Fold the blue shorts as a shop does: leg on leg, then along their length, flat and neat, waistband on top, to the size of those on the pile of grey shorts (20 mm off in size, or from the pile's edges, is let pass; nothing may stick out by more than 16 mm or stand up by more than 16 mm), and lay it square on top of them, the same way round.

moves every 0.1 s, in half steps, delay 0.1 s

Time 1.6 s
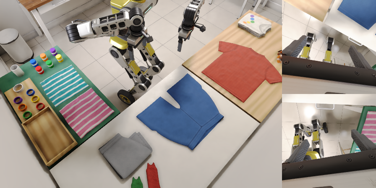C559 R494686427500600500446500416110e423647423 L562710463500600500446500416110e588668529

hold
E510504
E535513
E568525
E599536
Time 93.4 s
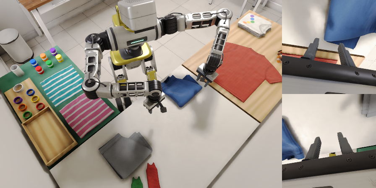C559 R513734365500600500425500434044e441680367 L589741413496600504433494574050e614675478

R501500503
R505502510500506500500
R510502520500514500497
R513504530503518499500
R516504533503520499497
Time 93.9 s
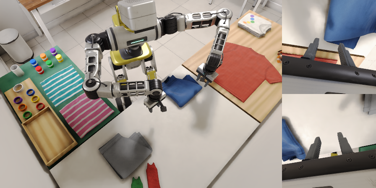C559 R514734367500600500422500438040e442680367 L589741413496600504433495574050e614675478

R518504535503524499500
R519506538502526501497
R520506540503526499500
R522508543503526499497
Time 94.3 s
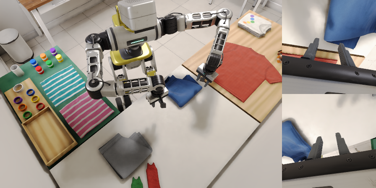C559 R518735374501600502412502452034e446680367 L589741413496600504433495574050e614675478

R522508543503528499500
R523510546503530499496
R523510546503532499500
R523512546503534499496
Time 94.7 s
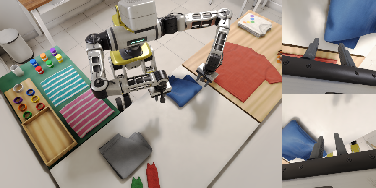C559 R523737384502600503404503472027e451682368 L589741413496600504433495574050e614675478

R523512546503534499500
R523512546503534499497
R523512546503534499500
R522514547503534499496
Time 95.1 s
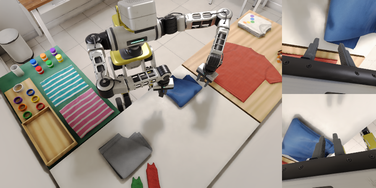C559 R528739394504600504400504497020e457683370 L589741413496600504433495574050e614675478

R523514546504534499500
R523514544504534499500
R522516543504534499500
R520516542504532499490
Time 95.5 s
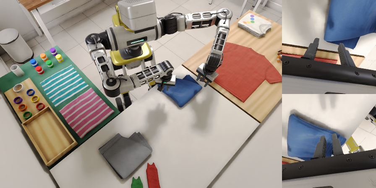C559 R533743405506600505403504526016e465686373 L589741413496600504433495574050e614675478

R518518540504532499500
R519518538504530499500
R520518536504530499500
R518518534504528499500
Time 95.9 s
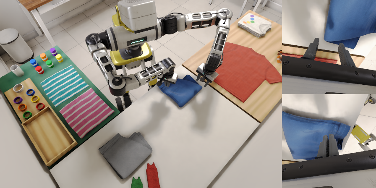C559 R537746413507600507411503545003e469688376 L589741413496600504433495574050e614675478

R515518530504526499500
R513516530504526499500
R512516527504524499500
R513514525504520499500
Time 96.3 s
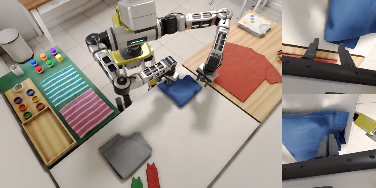C559 R540750420509599508422502563003e474691378 L589741413496600504433495574050e614675478

R512512521502518501500
R509512518502516501500
R504516512
R499520508
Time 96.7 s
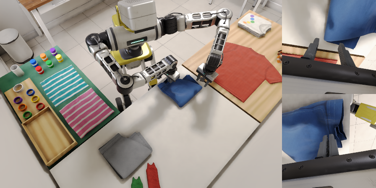C559 R543753425510599509432500573003e477694381 L589741413496600504433495574050e614675478

R498522506
R498520506
R496516507
R491512509
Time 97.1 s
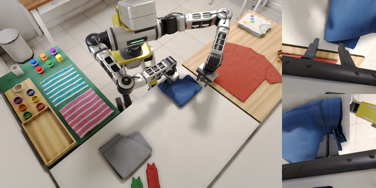C559 R543757426510599509433500574003e477696382 L589741413496600504433495574050e614675478

R491508509
R491508509500502500500
R491508509
R493508508
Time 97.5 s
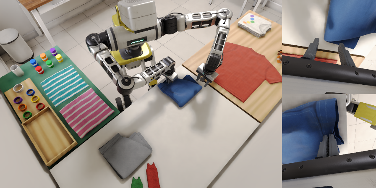C559 R540760428510599509433500574003e477697382 L589741413496600504433495574050e614675478

R496504505500500500497
hold
R499500502500500500506
hold
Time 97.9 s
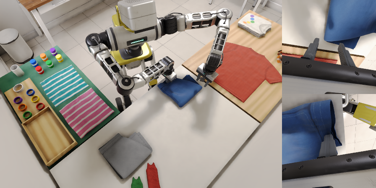C559 R540761429510599509433500574000e477698382 L589741413496600504433495574050e614675478

hold
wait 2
R500502500
R500506500
R502510501
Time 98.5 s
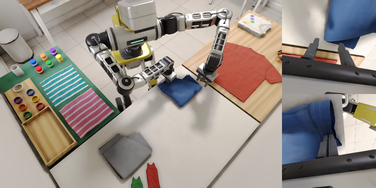C559 R540761429510599509433500574002e477698382 L589741413496600504433495574050e614675478

R502512501
R500510500
R500510500
hold
hold
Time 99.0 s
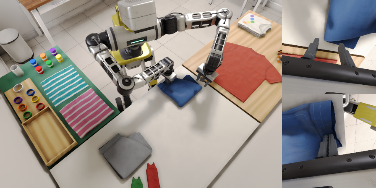C559 R540762430510599509433500574002e477699382 L589741413496600504433495574050e614674478

hold
hold
hold
R500508500
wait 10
R498498499
R498486499
R498478499
R496472499
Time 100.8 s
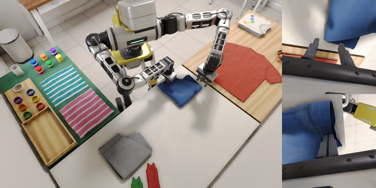C559 R540760430510599509433500574002e477697382 L589742413496600504433495574050e614675478

R494474494499498502500
R489478490
R480480485497500503500
R472484478494500506500
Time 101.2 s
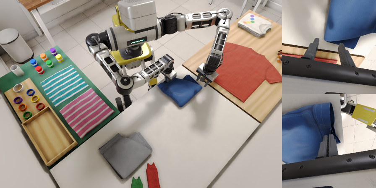C559 R538756428509599509433500574002e476695380 L589741413496600504433495574050e614675478

R466490474493500508500
R465496472496500507500
R464502469494500506500
R465508472493500508500
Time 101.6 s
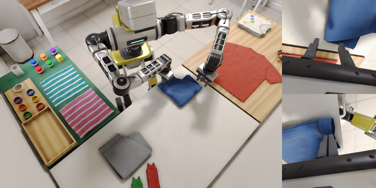C559 R531753423505600505433500574002e472692377 L589741413496600504433495574050e614675478

R473514479494500506500
R485516487496500505500
R494522494
R498526499
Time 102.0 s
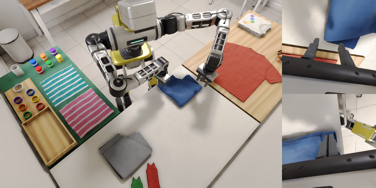C559 R526755418500600501433500574002e468691375 L589741413496600504433495574050e614675478

R500528500
R500526500
R500516500
hold
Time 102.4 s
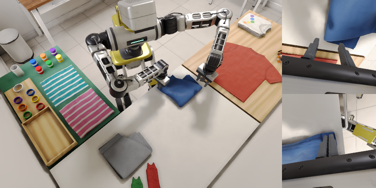C559 R525762418500600501433499574002e468694376 L589741413496600504433495574050e614675478

hold
R500502500
R500506500
R500508500
R500508500
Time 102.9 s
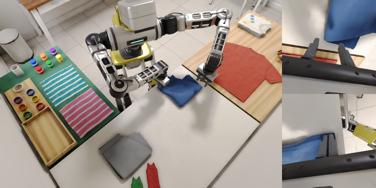C559 R525762418500600500433500574002e468695376 L589741413496600504433495574050e614675478

R500508500
R500510500
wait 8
R500494500 L500502500499500502496
R500476500 L500504500498500506500
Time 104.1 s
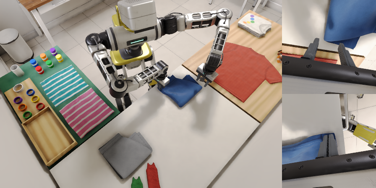C559 R526762418500600500433500574002e468694376 L589741413496600504433495574049e614675478

R502464501 L500506500497500508500
R504460499500502500513 L500508500497500508500
R511464491504502499500 L500508500497500508500
R520468485509500497525 L500510500497500508500
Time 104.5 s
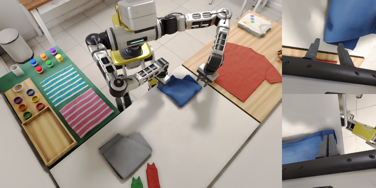C559 R526755418500600501433499574014e468691375 L589743413491600502434492574046e614676480

R532472473511500497500 L500510500497500509500
R542476461511500497513 L500510500497500509500
R551480454512498496500 L500510500496500511500
R555484449512498496506 L500510500496502511500
